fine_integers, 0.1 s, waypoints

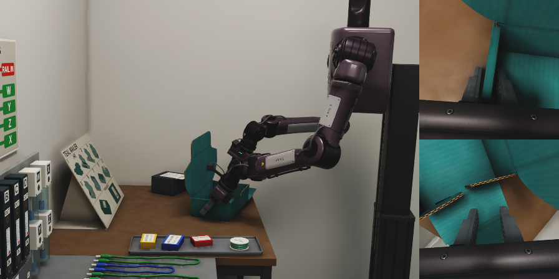R 487 -211 110, 43 -3 -90, 82 -40 40, 30. L 546 38 30, 60 -5 -80, -9 -100 0, 19. Base. Camera 204 1823 589, 18 -97 -16, -98 -19 3
48703,-21146,10958,23781,15360,5071,2975,54648,3834,2990,29519,-1352,9865,1913,0,0,0

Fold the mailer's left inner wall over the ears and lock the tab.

48759,-22491,10854,24983,13646,5534,2975,54500,3970,1817,29395,-1435,10055,649,-10,21,-6
